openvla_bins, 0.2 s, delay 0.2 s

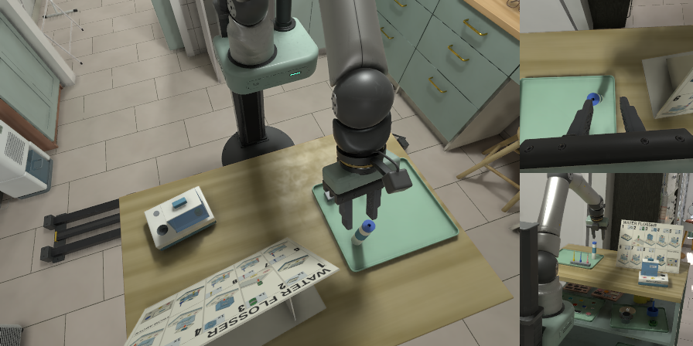R 180 79 487, 20 79 57, -93 34 -14, 40. Base. Camera 605, -5 -51 -86

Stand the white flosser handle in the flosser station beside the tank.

131 129 129 128 128 128 92 128 128 128
